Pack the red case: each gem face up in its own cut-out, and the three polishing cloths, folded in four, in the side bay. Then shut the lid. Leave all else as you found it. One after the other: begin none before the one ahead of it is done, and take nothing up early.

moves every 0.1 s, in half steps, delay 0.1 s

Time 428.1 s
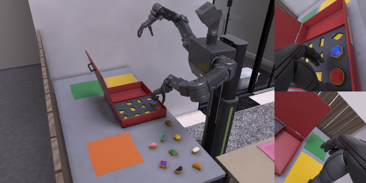C531 R515629667500600500404500474080t513490603i518589604m503589605r489590602l476588586e588620718 L534708565499600500583501444049t512492605i520430605m505430605r491467556l482467549e575642482

L551506380499472498500e621500425
L549510382499470498500e626498432
L549516382499470498500
L549520382500468500500
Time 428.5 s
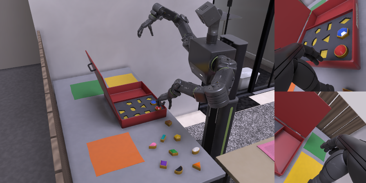C531 R516629667500600500404500474080t513490603i518589604m503589605r489590602l476588586e588620718 L541708549500600500589501455054t512494605i520427605m505427605r491467556l482467549e589642474

L548526383500468500500
L549532384500470500500
L547536386500472500500
L549544387499474498500
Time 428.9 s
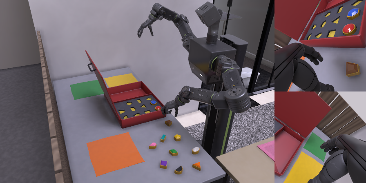C531 R516629667500600500404500474080t513490603i518589604m503589605r489590602l476588586e588620718 L549712529499600501596501472054t512494605i520427605m505427605r491467556l482467549e616645466

L545550392499480498500
L541558400499484498500
L533562421
L525560442
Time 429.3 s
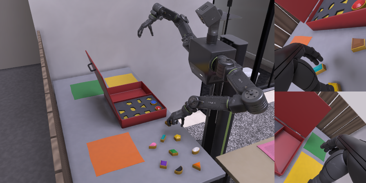C531 R516629667500600500404500474080t513490603i518589604m503589605r489590602l476588586e588620718 L555719514500600501598500481054t512494605i520427605m505427605r491467556l482467549e632646467

L515546467
hold
hold
hold
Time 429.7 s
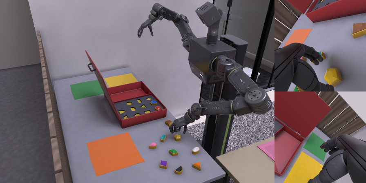C531 R516629667500600500404500474080t513490603i518589604m503589605r489590602l476588586e588620718 L557725510500600500598500482054t512494605i520427605m505427605r491467556l482467549e634646467

L502504499
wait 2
L496526498498498501500
L493548498498496501500
L493562500
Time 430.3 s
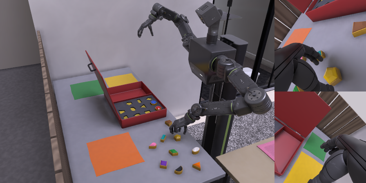C531 R516629667500600500404500474080t513490603i518589604m503589605r489590602l476588586e588620718 L556727509500600500598500483054t512494605i520427605m505427605r491467556l482467549e632647467

L496558501
L498542501
hold
hold
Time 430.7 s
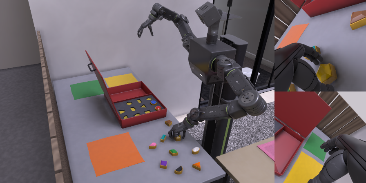C531 R516629666500600500404500474080t513490603i518589604m503589605r489590602l476588586e588620718 L556734509500600500599500483054t512494605i520427605m505427605r491467556l482467549e628649466

hold
hold
Lt500497500i500503500m500503500l501501501
Lt500495500i500505500m500505500
Lt500495500i500505500m500505500
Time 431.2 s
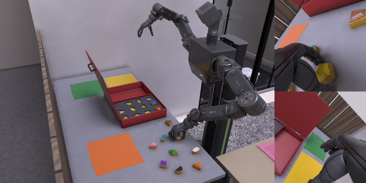C531 R516629667500600500404500474080t513490603i518589604m503589605r489590602l476588586e588620718 L555734509500600500599500483049t512492605i520430605m505430605r491467556l482467550e627649466

Lt500496500i500505500m500505500
Lt500496500i500505500m500505500
Lt500496500i500505500m500505500
Lt500496500i500505500m500505500
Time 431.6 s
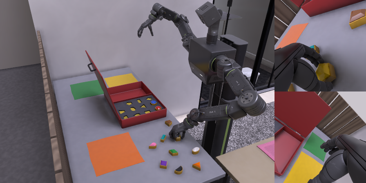C531 R516629667500600500404500474080t513490603i518589604m503589605r489590602l476588586e588620718 L556734509500600500599500483038t513487605i520436605m505436605r491467556l482468550e627649466

Lt500496500i500505500m500505500
Lt500499500i501500500m500505500
Lt500501500i500499500m500505500
Lt500497500i500502500m500501500
Lt501490499i499505500m500502499r500499499l500499499
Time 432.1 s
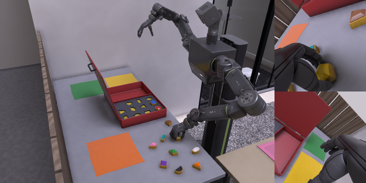C531 R516629667500600500404500474080t513490603i518589604m503589605r489590602l476588586e588620718 L555734509500600500599500483034t512487605i520438605m505442606r491467556l482468550e627649466

Lt501489498i499505499r500500497l500500498
Lt500491498
Lt500491498i500505499m500504498l501500498
Lt500490498i500506499m500505498r500500498l501500498
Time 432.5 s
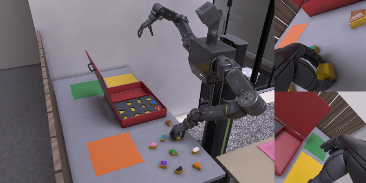C531 R516629667500600500404500474080t513490603i518589604m503589605r489590602l476588586e588620718 L556734509500600500599500483032t512484604i520439605m505441605r492467553l482467548e627649466

Lr500500498
Li499506499r500500498l500500498
Lr500500498l500500498
L501504502
L501506502t501489499r500500498l500499498
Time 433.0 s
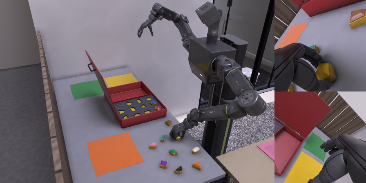C531 R516629667500600500404500474080t513490603i518589604m503589605r489590602l476588586e588620718 L556734509500600500599500483031t512484604i520439605m505441605r492467550l482467545e627649466

hold
Lt502489498m500505499r500499498
Lt502488498l500499499
Li499506499r500499499
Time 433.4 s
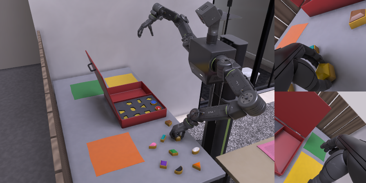C531 R516629667500600500404500474080t513490603i518589604m503589605r489590602l476588586e588620718 L556735510499600500599500483031t512484605i520439605m505441605r492466548l482466544e627649466

Lm500506498r500499499
L500504500t501487497i499507498
L498494501t501485497i499508499m500507498r500499499
L495472504
L489446513r499499500
L477422527i499508498
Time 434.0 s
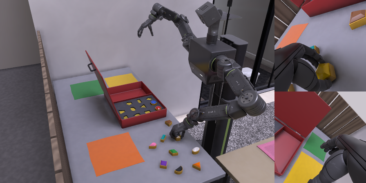C531 R516629666500600500404500474080t513490603i518589604m503589605r489590602l476588586e588620718 L555733510500600500599500484031t513484605i520439606m505441605r492465547l482465543e627649466

L464414542
L450414557500498500500
L439422569500494500500
L431432578500488500500e386486504
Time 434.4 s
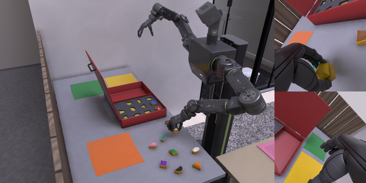C531 R516629667500600500404500474080t513490603i518589604m503589605r489590602l476588586e588620718 L549719516499600500599501484030t513484605i521440605m505442605r491464547l482465543e623646466

L426442585500484500500e367484511
L422452590500482500500e350484526
L420460591500480500500e348486537
L417466593501478502500e346488554
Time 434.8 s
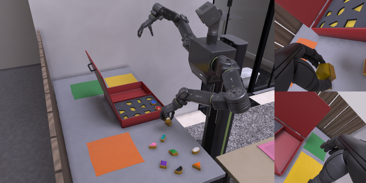C531 R516629667500600500404500474080t513490603i518589604m503589605r489590602l476588586e588620718 L538710528500600500600500492030t513484605i521440605m505442605r491464547l482465543e601644469

L418474595501476502500
L417478596501474502500
L418484598501474502500e362488586
L416488599501472502500e365464604
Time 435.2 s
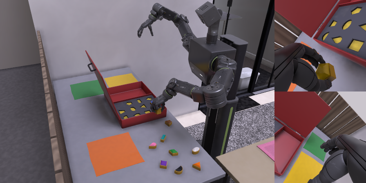C531 R516629667500600500404500474080t513490603i518589604m503589605r489590602l476588586e588620718 L525705543500600500600500505030t513484605i521440605m505442605r491464547l482465543e579643479

L416492599500472500500e372448619
L415496597498472501500e387454620
L414500596498474501500e403476624
L416506594500476503500e417498623
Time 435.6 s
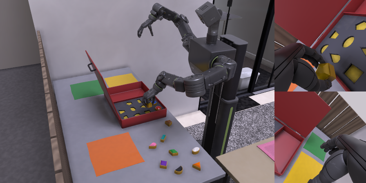C531 R515630667500600500404500474080t513490603i518589604m503589605r489590602l476588586e588620718 L512704558501600500598499519030t513484605i521440605m505442605r491464547l482465543e561637497

L416512594501478502500
L417516596501478502500
L418522595501480502500
L420530594501484502500
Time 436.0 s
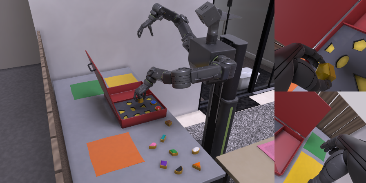C531 R515630667500600500404500474080t513490603i518589604m503589605r489590602l476588586e588620718 L499706572501600500595499531030t513484605i521440605m505442605r491464547l482465543e550640516

L424542589500488503500
L428556581e481572613
L441564565e493584595
L457570546e504588569
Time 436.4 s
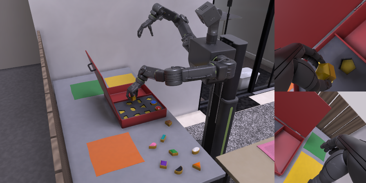C531 R515630667500600500404500474080t513490603i518589604m503589605r489590602l476588586e588620718 L487712586501600500593499538030t513484605i521440605m505442605r491464547l482465543e546649534

L476560525e508572544
L490542510
hold
hold
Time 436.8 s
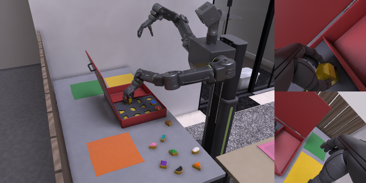C531 R515630667500600500404500474080t513490603i518589604m503589605r489590602l476588586e588620718 L482720591501600500593499538030t513484605i521440605m505442605r491464547l482465543e547658540

L500504497501500502500
hold
L502502499
L502504499
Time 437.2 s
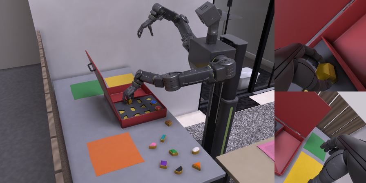C531 R515630667500600500404500474080t513490603i518589604m503589605r489590602l476588586e588620718 L482721591500600500593500538030t513484605i521440605m505442605r491464547l482465543e548659539

L503506498
L503508498500502500500e503514498
L502510496e505520496
L503510498e506522495
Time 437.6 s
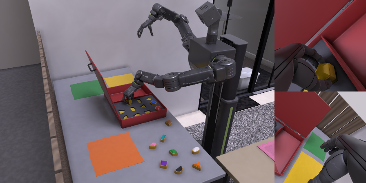C531 R515630667500600500404500474080t513490603i518589604m503589605r489590602l476588586e588620718 L482722591500600500593500537030t513484605i521440605m505442605r491464547l482465543e548660539

L502510496
L503510498t502485497i498507498
L502510499
L502510499
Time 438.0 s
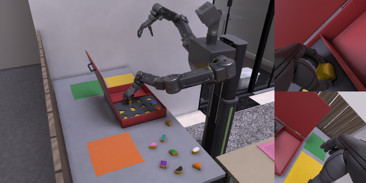C531 R515630667500600500404500474080t513490603i518589604m503589605r489590602l476588586e588620718 L482723591500600500593500537030t513484605i520440605m505442605r491464547l482465543e548662539

hold
hold
hold
Lt501493499i499504500m500503499
Lt499500500i500501500m500501500
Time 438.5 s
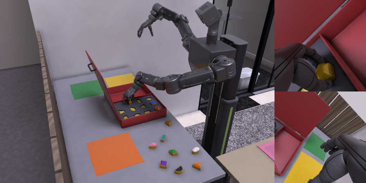C531 R515630667500600500404500474080t513490603i518589604m503589605r489590602l476588586e588620718 L482723591500600500593500537031t513484605i520440605m505442605r491464547l482465543e549663539

Lt500501500i500499500m500499500
Lt500501500i500498500m500498500
Lt500502500i500497500m500497500
Lt500503500i500497500m500497500
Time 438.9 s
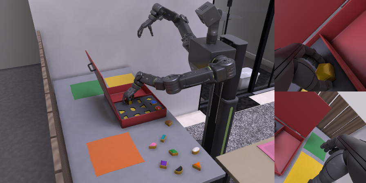C531 R515630667500600500404500474080t513490603i518589604m503589605r489590602l476588586e588620718 L482723591500600500593500537034t513486605i520438605m505440605r491464547l482465543e549663539

Lt500504500i500495500m500493500r500500501l500500502
Lt500504500i499495500m500492500r500502505l500501503
Lt500504500i499495500m500493500l501501505
Li499496500r500500502l501501504
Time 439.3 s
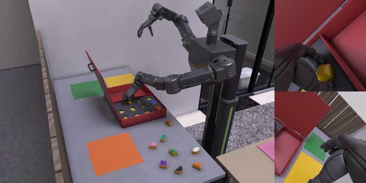C531 R515630667500600500404500474080t513490603i518589604m503589605r489590602l476588586e588620718 L482724591500600500593500537044t513489604i520432605m505432605r491466551l482466546e549663539

Lr500500502l500500502
Lt500499500i500501500m501500500r500500504l500501502
Lt500494500i500503500m500502500r500500503
Lt501488499i500506500m500505500r500500499l501500499
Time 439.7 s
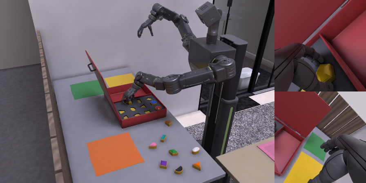C531 R515630667500600500404500474080t513490603i518589604m503589605r489590602l476588586e588620718 L482724591500600500593500537045t513489605i519432605m505431605r491466555l482467549e549663539

Lt501483498i500508500m500507499
Lt501487498i500507499m500507499
Lt500491499r500500498l501500498
L500502497t500493499i500502500m500501500l500500499
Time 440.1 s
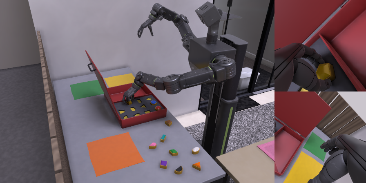C531 R516630667500600500404500474080t513490603i518589604m503589605r489590602l476588586e588620718 L483723591500600500593500537032t513483604i520437605m505438604r491466552l482467547e549663539

L500498497t500499500i500498501m500497501r500500501l500500501
L500496497t500507500i500494500m500493501r500500503l500500502
L500494497t500509500i500493500m500492501r500499503l500500503
Lt500509500r500500502
Lt500504500
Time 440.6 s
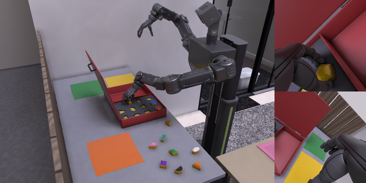C531 R515630667500600500404500474080t513490603i518589604m503589605r489590602l476588586e588620718 L482723591500600500593500537046t513489604i520431605m505431605r491466555l482467549e548662539

hold
hold
L502500499
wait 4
L503498498
hold
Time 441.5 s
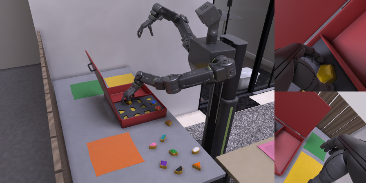C531 R515630667500600500404500474080t513490603i518589604m503589605r489590602l476588586e588620718 L482723591500600500593500537050t513492604i520430605m505429606r491466555l482467550e548662539

hold
hold
hold
L505478494
L512456486
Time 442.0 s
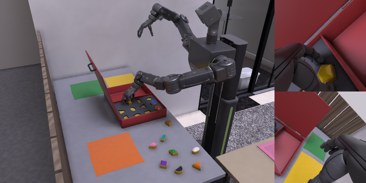C531 R515630667500600500404500474080t513490603i518589604m503589605r489590602l476588586e588620718 L483722590500600500593500537050t513492604i520430605m505429606r491466555l482467550e548662538

L522434466e496452444
L537428446e496422424
L550432423500502500500e502394404
L563442407500504500500e510380396
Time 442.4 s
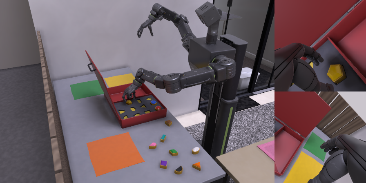C531 R515630667500600500404500474080t513490603i518589604m503589605r489590602l476588586e588620718 L486713586499600500593501537050t513492604i520430605m505429606r491466555l482467550e548653528

L570458396500512497500e527384388
L575470390500518497500t500496500i500503500m500503500e542390385
L576480387499526496500t500494500i500505500m500505500e555412382
L577486386499532496500i500505500m500505500e569436377
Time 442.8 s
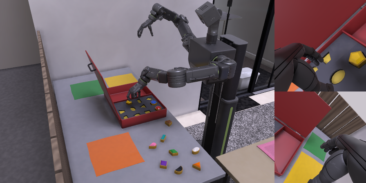C531 R515630667500600500404500474080t513490603i518589604m503589605r489590602l476588586e588620718 L495706571498600500595502531046t513490604i520431605m505431606r491466555l482467550e552636511

L577494386499538496500t500498500i500501500m500501500e582462372
L577500386500542497500t500494499i500503500m500503499r500500499l500500499e595472373
L577506386500544497500t499500500i500501500m500501500r500500501l501500500
L577508389500546497500t500495499i500504499m500504499r500500499l501500500
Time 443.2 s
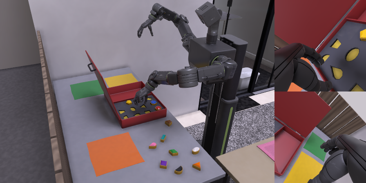C531 R515630667500600500404500474080t513490603i518589604m503589605r489590602l476588586e588620718 L505705556499600500599501515038t513486604i520435605m505434605r491466555l482467550e562632497

L577514389500546497500t500501500i500501500m500501500r500500501
L577518391500546500500
L575526393500544500500e640530410
L573530394500542500500e642542423
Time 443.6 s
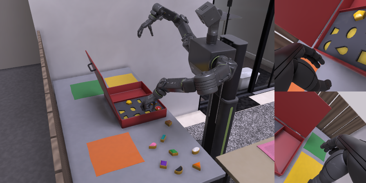C531 R515630667500600500404500473080t513490603i518589604m503589605r489590602l476588586e588620718 L517706537500600500599500488035t512484604i520437605m505437605r492466556l482467550e584632477

L573542394500538500500e640548437
L569548395500534500500e633550452
L566560401500528500500e615544467
L559570412500522500500e595542480
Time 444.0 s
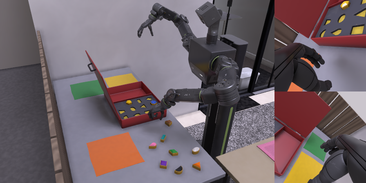C531 R516629667500600500404500474080t513490603i518589604m503589605r489590602l476588586e588620718 L528712521500600500595500468036t512485604i520437605m505437605r492466556l482467550e605640468

L546574431e562534489
L532572452e534528495
L518554474e512518499
Le504510499
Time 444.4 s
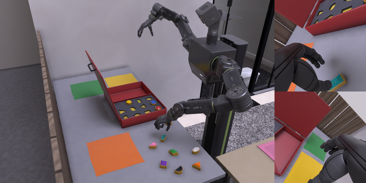C531 R516629666500600500404500474080t513490603i518589604m503589605r489590602l476588586e588620718 L535722510500600501592500461036t512485604i520437605m505437605r492466556l482467550e613644467

hold
hold
hold
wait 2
L500504500
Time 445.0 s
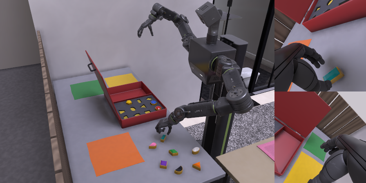C531 R516629667500600500404500474080t513490603i518589604m503589605r489590602l476588586e588620718 L535724509500600500592500461036t512485604i520437605m505437605r492466556l482467550e613645467

L498506501
hold
hold
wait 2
L502526499500502500500
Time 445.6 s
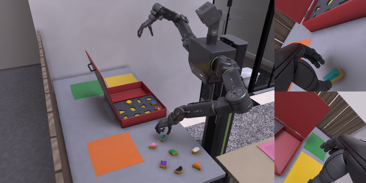C531 R516629667500600500404500474080t513490603i518589604m503589605r489590602l476588586e588620718 L535725509500600500592500461036t512485604i520437605m505437605r492466556l482467550e612645467

L502546499
L500560500
L500558500
L500542500
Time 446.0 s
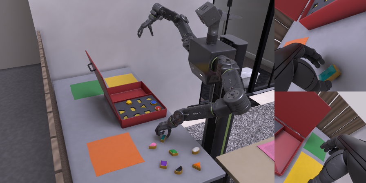C531 R516629667500600500404500474080t513490603i518589604m503589605r489590602l476588586e588620718 L535731509500600500592500460036t512485604i520437605m505437605r492466556l482467550e610647467

hold
hold
hold
hold
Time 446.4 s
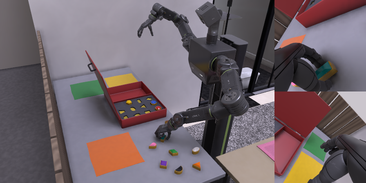C531 R516629667500600500404500474080t513490603i518589604m503589605r489590602l476588586e588620718 L535734509500600500592500460036t512485604i520437605m505437605r492466556l482467550e608649467

Lt500498500i500503500m500503500
Lt500496500i500505500m500505500
Li500505500
Lt500496500i500505500m500505500
Lt500497500i500505500m500505500
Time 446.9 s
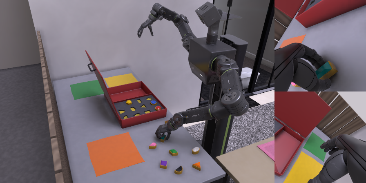C531 R516629667500600500404500474080t513490603i518589604m503589605r489590602l476588586e588620718 L535734509500600500592500460026t513481604i520443605m505442605r492466556l482467550e608649468

Lt500497500i500505500m500505500
Lt500497500i500505500m500505500
Lt500497500i500505500m500505500
Lt500496500i500506500m500505500
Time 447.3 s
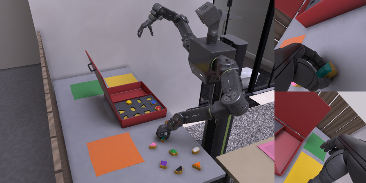C531 R516629667500600500404500474080t513490603i518589604m503589605r489590602l476588586e588620718 L535734509500600500592500460018t513479604i520448606m505448605r492466556l482467550e608649468

Lt500497499i500502499m500501499
Lt501491498i499503498m500503498r500500498l500500499
Lt501485496i499505497m500505497l500500498
Lt501485496i499507498r500500497
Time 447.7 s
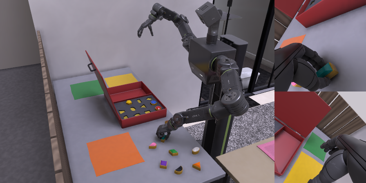C531 R516629667500600500404500474080t513490603i518589604m503589605r489590602l476588586e588620718 L535734509500600500592500460016t513478604i520449605m506449605r492466555l482467549e608649468

Lt501485496i499508498m499507497l501500498
Lr500500498l501500498
Lr500500498
Lr500500498l500500498
hold
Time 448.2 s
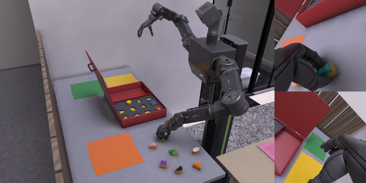C531 R516629667500600500404500474080t513490603i518589604m503589605r489590602l476588586e588620718 L535734509500600500592500460015t512477604i520449605m505449605r492467551l482467545e608649468

Lr500500498l500500498
L501500502
L501480504
L498456511t502485496r500499498l500499499
L492428526
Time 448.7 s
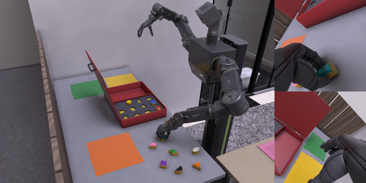C531 R516629666500600500404500474080t513490603i518589604m503589605r489590602l476588586e588620718 L535732510500600500592500460015t512477604i520449605m505449605r492466549l482467544e609648467

L484412546
L475410568499494498500
L467416587499488498500
L462426600500478500500e424484519
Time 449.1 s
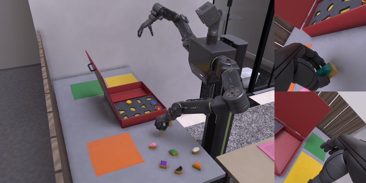C531 R516629667500600500404500474080t513490603i518589604m503589605r489590602l476588586e588620718 L532720516500600500592500461015t513477604i520449605m505449605r492466548l482466543e609645467

L459438610500472500500
L457448616501466502500
L455458620501462502500
L454466623501458502500
